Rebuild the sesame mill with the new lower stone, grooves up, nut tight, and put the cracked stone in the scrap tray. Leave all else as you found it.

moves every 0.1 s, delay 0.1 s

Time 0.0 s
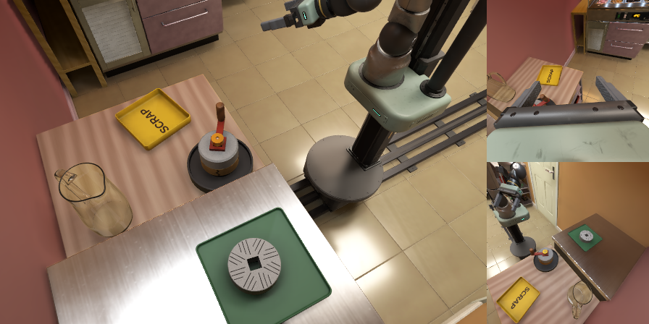C557 R518631444426552543555509583110e623585484

hold
B505500500
B519500500
B534500500
B543500501
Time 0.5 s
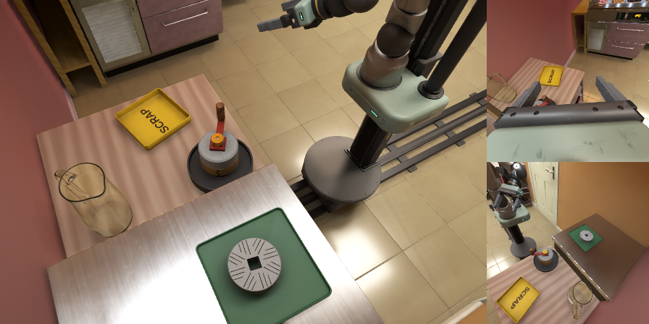C557 R512631441426552542555510583110e616585480

B541500501
B531500500
B514500500
hold
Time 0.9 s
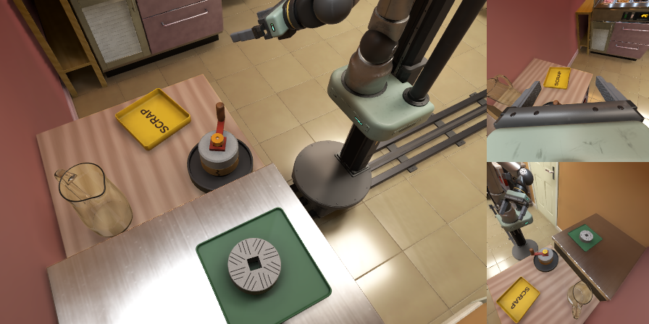C557 R499631434426552543555509583110e605585474

hold
hold
hold
hold
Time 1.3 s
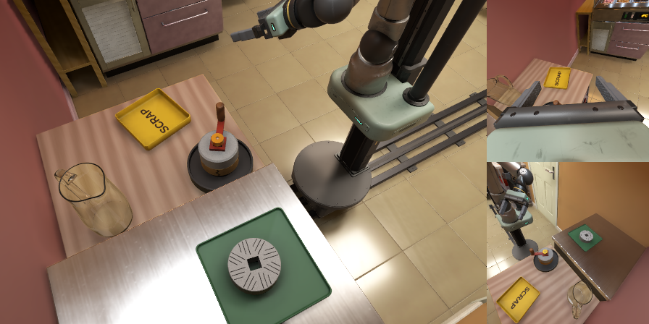C557 R500631434426552542555509583110e604585474

hold
hold
R495508494497502497500
R490516487494504494460
R485524481491506491460
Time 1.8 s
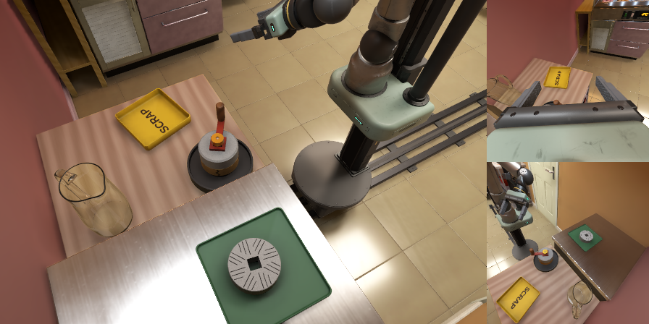C557 R500632433428554542556510582110e603585473

R484528479489507489460
R483530478489507488472
R485531478488507488500
R487531478488507488500
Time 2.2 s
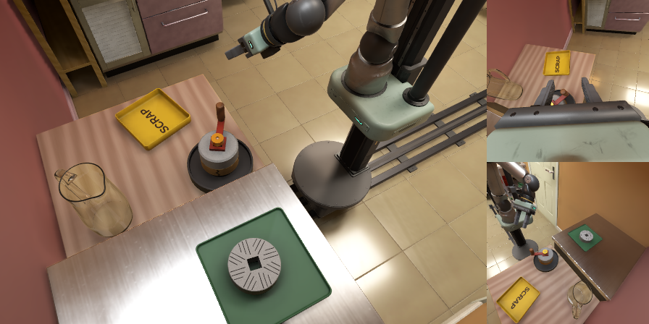C557 R492646423444573539567512573049e589589459

R488530478488507487500
R488530478488507487500
R489530479488508488500
R490529479488508488500
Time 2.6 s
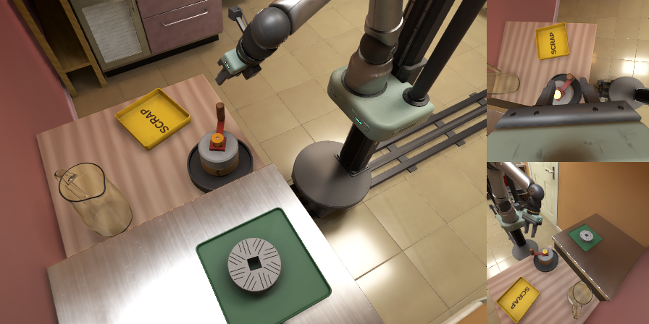C557 R486659413463588529577511563049e576595451

R491529479488507488500
R491529480488507488500
R492528480488507488500
R492527480488507488500
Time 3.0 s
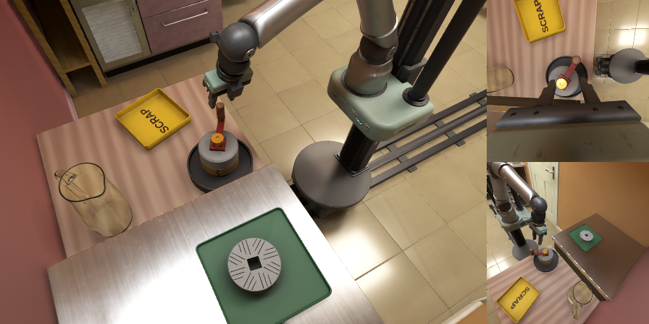C557 R482671405481597517585507553049e566601448

R493525482489507489500
R495520486492506492500
R497513491494508494500
R499506495496524497500
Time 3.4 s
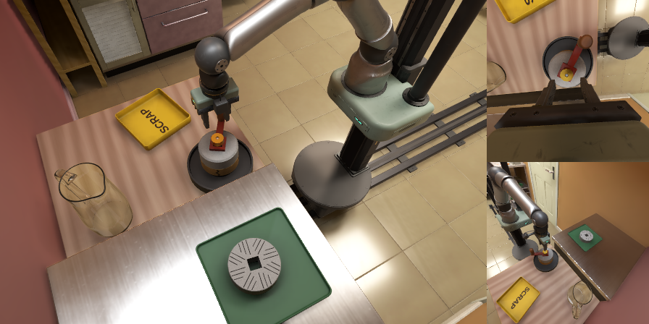C557 R479681398497600503590501543049e555608445

R499502499499543500500
R500500500500552500500
R500500500500554500500
R500500500501554500500
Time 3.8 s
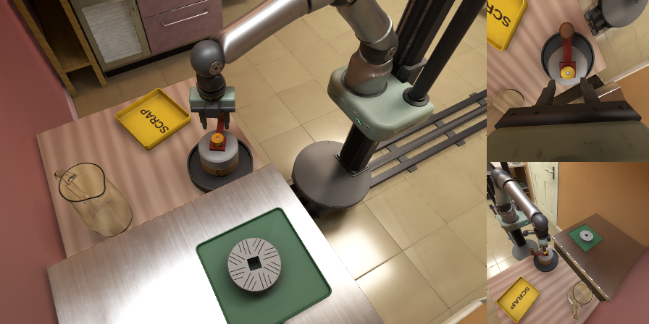C557 R479683397500600500598500478049e556610442

R501500499501554500500
R500500500500554500500
R500500501500554500500
R500500500500553500500
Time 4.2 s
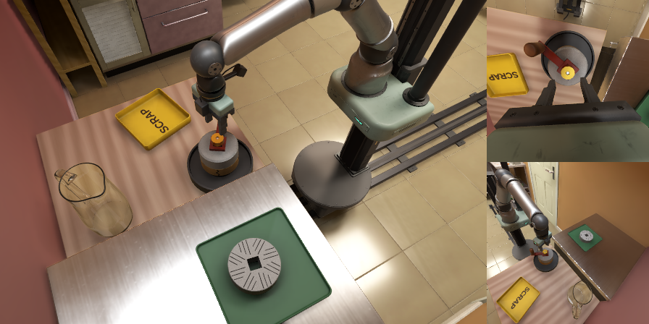C557 R479683396500600500559500419049e557610439

R500501499500553500500
R500500500500554500500e507503487
R500500500500554500500
R500500500500554500500
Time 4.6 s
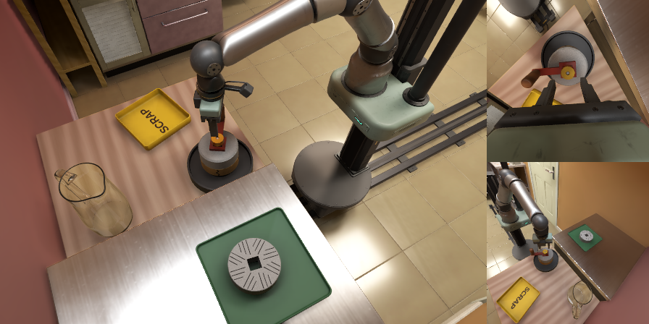C557 R479683396500600500481500402049e560611434

R500500501500554500500
R500500500500553500500
R500500500500553500500
R500500500500554500500
